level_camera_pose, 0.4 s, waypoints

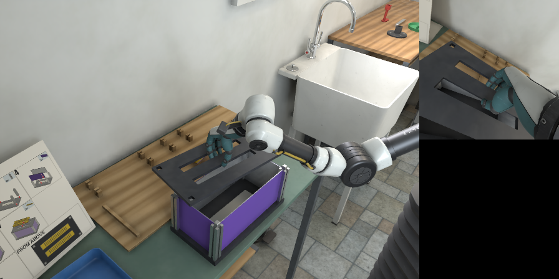R 52 679 821, -5 99 -10, -64 4 77, 32, tips 14 24 124, 21 71 125, 4 71 125, -13 71 122, -28 69 110. Base. Camera 1742, 2 60 80, 100 -4 0
R513670455495599490436504577032t500500500i500500500m500500500r500500500l500500500 B500500500

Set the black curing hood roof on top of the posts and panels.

R513669455495599490436504577017t499520494i500490498m500493498r500496499 B452459556
